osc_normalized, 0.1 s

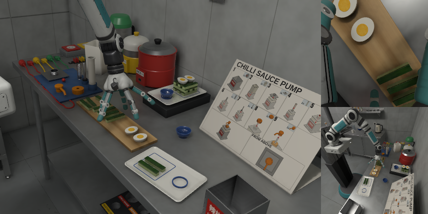R 578 6 74, -5 -31 -95, 13 94 -31, 158, tips 0 -90 147, 112 -36 130, 53 73 147, -53 73 147, -112 -36 129. Camera -75 -787 672, 64 60 -48, 70 -71 5

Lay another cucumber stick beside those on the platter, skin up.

[0.001, 0.000, -0.011, 0.000, -0.011, 0.006, -1.00, 0.000, 0.000, 0.000, 0.000, 0.000, 0.000, 0.000, 0.000, 0.000, 0.000, 0.000, 0.000, 0.000, 0.000, 0.000]
